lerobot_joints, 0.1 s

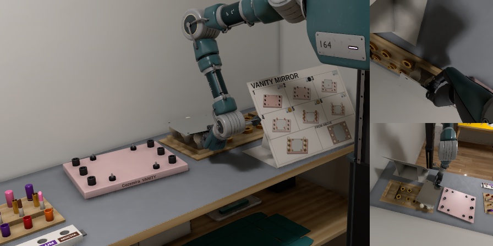R joints 39 77 -122 110 23 -90 4, 70 -542 108, -25 -96 10, -3 -9 -100, 0, tips 15 40 124, 22 52 126, 7 53 124, -10 40 63, -21 39 57. Torso joints 859. Base. Camera 1014 718 677, -53 -79 -32, -82 57 -7
{"j1.pos": 39.4, "j2.pos": 76.6, "j3.pos": -122.0, "j4.pos": 109.7, "j5.pos": 22.6, "j6.pos": -89.6, "j7.pos": 4.0, "grip.pos": 0, "thumb_x.pos": 15.0, "thumb_y.pos": 40.3, "thumb_z.pos": 124.2, "index_x.pos": 22.4, "index_y.pos": 52.3, "index_z.pos": 125.7, "middle_x.pos": 7.4, "middle_y.pos": 52.7, "middle_z.pos": 124.1, "ring_x.pos": -9.8, "ring_y.pos": 40.0, "ring_z.pos": 63.1, "little_x.pos": -21.1, "little_y.pos": 39.2, "little_z.pos": 56.7, "t1.pos": 858.6, "forward.pos": 0.0, "left.pos": 0.0, "turn_left.pos": 0.0}

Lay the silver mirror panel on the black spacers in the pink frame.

{"j1.pos": 43.1, "j2.pos": 81.2, "j3.pos": -119.8, "j4.pos": 114.7, "j5.pos": 22.4, "j6.pos": -93.8, "j7.pos": -1.2, "grip.pos": 0, "thumb_x.pos": 20.9, "thumb_y.pos": 78.7, "thumb_z.pos": 101.2, "index_x.pos": 17.7, "index_y.pos": 31.0, "index_z.pos": 115.2, "middle_x.pos": 4.4, "middle_y.pos": 36.4, "middle_z.pos": 114.4, "ring_x.pos": -9.8, "ring_y.pos": 40.1, "ring_z.pos": 61.0, "little_x.pos": -20.1, "little_y.pos": 40.2, "little_z.pos": 54.8, "t1.pos": 858.6, "forward.pos": 0.1, "left.pos": 0.0, "turn_left.pos": 0.0}
